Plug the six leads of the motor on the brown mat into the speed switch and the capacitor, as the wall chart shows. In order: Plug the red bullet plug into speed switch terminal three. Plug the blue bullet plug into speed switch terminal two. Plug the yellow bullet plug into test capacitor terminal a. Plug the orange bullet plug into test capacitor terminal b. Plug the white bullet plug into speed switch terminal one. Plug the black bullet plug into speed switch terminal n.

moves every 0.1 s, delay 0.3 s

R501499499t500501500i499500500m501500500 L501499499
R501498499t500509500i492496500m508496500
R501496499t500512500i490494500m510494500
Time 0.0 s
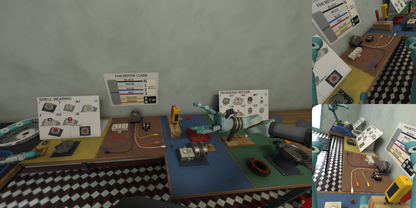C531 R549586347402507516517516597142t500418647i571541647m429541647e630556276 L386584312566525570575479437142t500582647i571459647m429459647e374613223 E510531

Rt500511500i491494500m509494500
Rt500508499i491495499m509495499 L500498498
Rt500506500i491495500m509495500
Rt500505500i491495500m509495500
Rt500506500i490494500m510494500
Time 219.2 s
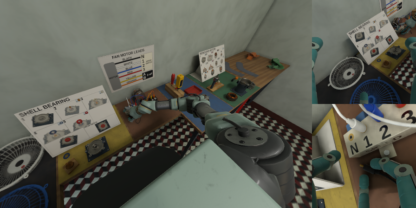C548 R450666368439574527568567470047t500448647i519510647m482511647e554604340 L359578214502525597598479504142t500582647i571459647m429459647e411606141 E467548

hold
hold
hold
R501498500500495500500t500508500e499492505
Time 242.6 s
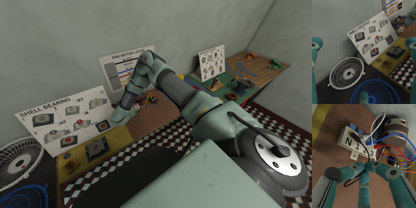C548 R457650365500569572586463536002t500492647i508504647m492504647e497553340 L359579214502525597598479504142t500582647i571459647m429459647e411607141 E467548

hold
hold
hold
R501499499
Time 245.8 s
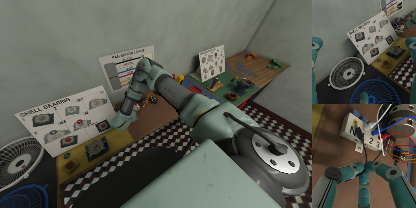C548 R459655363503569572588463531002t500492647i508505647m492504647e495558340 L359579214502525597598479504142t500582647i571459647m429459647e411607141 E467548

hold
hold
R501499500
hold
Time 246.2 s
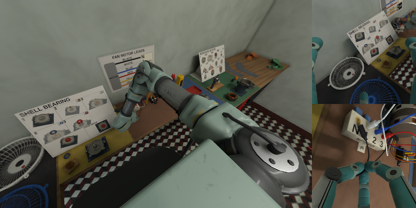C548 R459658363503569572588463531002t500492647i508505647m492504647e495560339 L359579214502525597598479504142t500582647i571459647m429459647e412607141 E467548

hold
Ri503502500
hold
hold
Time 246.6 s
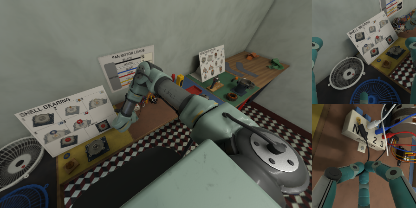C548 R459658363503569572588463531002t500492647i508505647m492504647e495560339 L359579214502525597598479504142t500582647i571459647m429459647e412607141 E467548

Ri503502500
Ri503502500
Ri503502500
Ri503502500
Ri503502500
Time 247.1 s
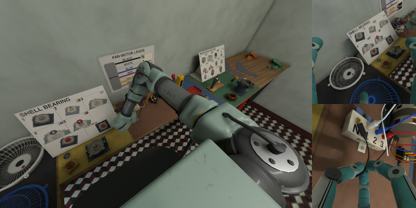C548 R459658363503569572588463531005t500492647i512507647m492504647e495560339 L359579214502525597598479504142t500582647i571459647m429459647e412607141 E467548

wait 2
R502502499
R502506499
R502509498
R502510498
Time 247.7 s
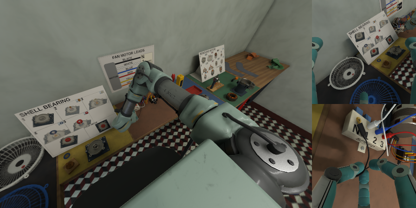C548 R459658363503569572588463531008t500492647i516509647m492505647e495561339 L359579214502525597598479504142t500582647i571459647m429459647e412607141 E467548

R502509498
R501507498
R501504498
R501502499
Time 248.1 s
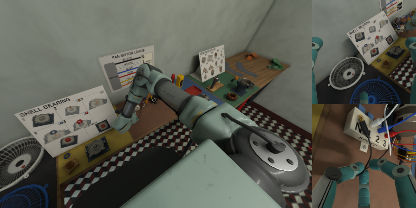C548 R459661363504569572588463531008t500492647i516509647m492505647e494563339 L359579214502525597598479504142t500582647i571459647m429459647e412607141 E467548

hold
hold
hold
hold
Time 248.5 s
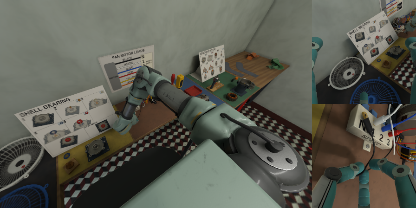C548 R459663362504569572588463531008t500492647i516509647m492505647e494565339 L359579214502525597598479504142t500582647i571459647m429459647e412607141 E467548

hold
hold
hold
hold
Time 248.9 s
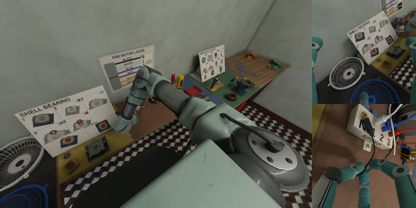C548 R459663362503569572588463531008t500492647i516509647m492505647e494565339 L359579214502525597598479504142t500582647i571459647m429459647e412607141 E467548

Rt500493500i496498500m495503500
R501497500t500488500i500500499m492505500
R501491500
R502485500499500500500t500495500m495503500
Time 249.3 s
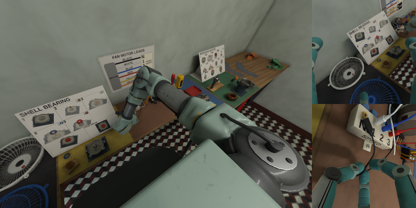C548 R459663362503569572588463531008t500492647i516509647m492505647e494565339 L359579214502525597598479504142t500582647i571459647m429459647e412607141 E467548

R502480501495497500500
R503478503490493500500t500501500
R504478507484485500500
R504480509479477499500e557474528
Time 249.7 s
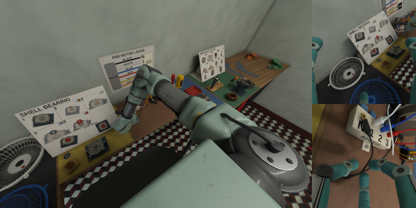C548 R459660362503570572588464531021t500481647i516509646m485509647e495562339 L359579214502525597598479504142t500582647i571459647m429459647e412607141 E467548

R505484512478466497500e571485530
R504488513479456495500e578498527
R504492514485447495500e578509522
R504497514492441497500e569513515
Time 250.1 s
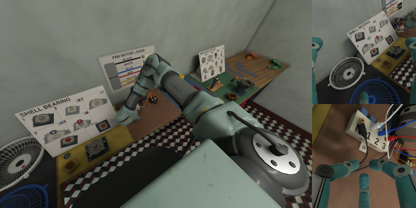C548 R460654364494581558580469551021t500481647i516509646m484509647e510553348 L359578214502525597598479504142t500582647i571459647m429459647e411607141 E467547

R503501514500441503500e564522509
R503502514506444508500e560526505 Le498499500
R502505513510454515500e556532501
R502508512511466521500e554543496
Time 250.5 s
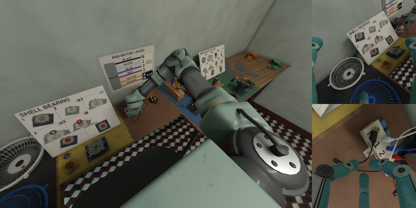C548 R460653368472590534537477590021t500482647i516509646m484509647e533556353 L359578214502525597598479504142t500582647i571459647m429459647e411606140 E467548

R501510509510479523500e552555490
R500508508509490523500
R500508506508496520500
R501507506506500516500
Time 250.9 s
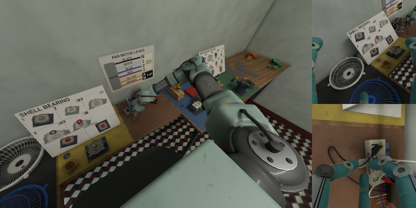C548 R459654371445580522495471595021t500482647i516509646m484509647e551568353 L359578214502525597598479504142t500582647i571459647m429459647e411606140 E467548

R502504504
R502502502502501505500
hold
R501500499
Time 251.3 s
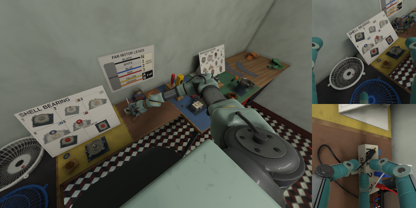C548 R458657374428565524496462592021t500482647i516509646m484509647e560584348 L359578214502525597598479504142t500582647i571459647m429459647e411606140 E467548

hold
hold
R501501500495503504500e503510496
R502503501490507508500
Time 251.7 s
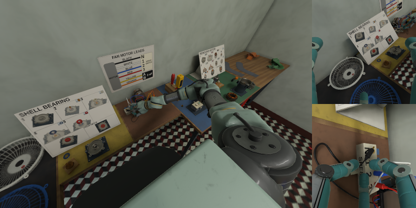C548 R458657374427563525498461592021t500482647i516509646m484509647e562585348 L359578214502525597598479504142t500582647i571459647m429459647e411606140 E467548

R503505503486510511500e508523489
R503505503484511512500e508523488
R502506503483512513500
R501507501482513514500
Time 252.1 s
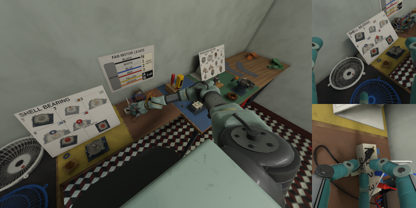C548 R458658374424561524505469595021t500482647i516509646m484509647e563589346 L359578214502525597598479504142t500582647i571459647m429459647e411606140 E467548

R500507500481514515500
R500507499481514515500
R499506499482513514500
R497505499483512514500
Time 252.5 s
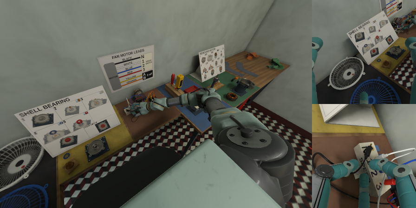C548 R458661375419554523521490597021t500482647i516509646m484509647e565597342 L359578214502525597598479504142t500582647i571459647m429459647e411606140 E467548

R495504500483511514500
R494504500484510513500
R494502500486509510500
R493501501489507507500
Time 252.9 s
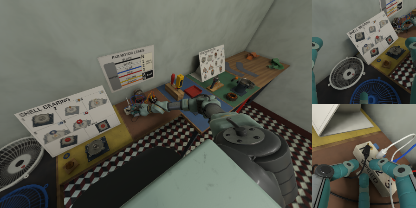C548 R457663375415546525534513593021t500482647i516509646m484509647e566604338 L359578214502525597598479504142t500582647i571459647m429459647e411606140 E467548

R492499501490505505500
R492499501491504504500
R494499501m499498500
R496499500
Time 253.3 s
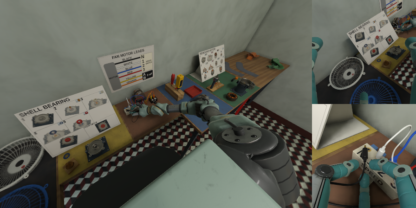C548 R454663376413542526540530587021t500482647i516509646m485510647e564607336 L359578214502525597598479504142t500582647i571459647m429459647e411606140 E467548

R498499500499501501500
Rm497500501
hold
Rm496501501
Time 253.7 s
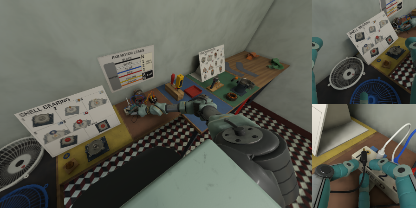C548 R453663376413541526542535584020t500482647i516509646m486508646e562606337 L359578214502525597598479504142t500582647i571459647m429459647e411606141 E467548

hold
Rt500504501i497498500m503498500
hold
hold
Rt500505500i497498500
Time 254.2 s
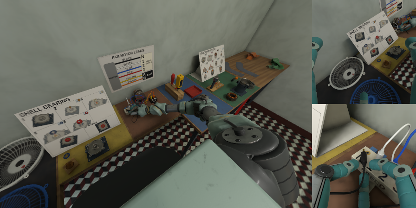C548 R453663376413541526542536584019t500482647i516509646m486508646e562607337 L359578214502525597598479504142t500582647i571459647m429459647e411606141 E467548

Rt500506499i497498500
Rt500506499i497498500
Ri497498500
Ri497498500
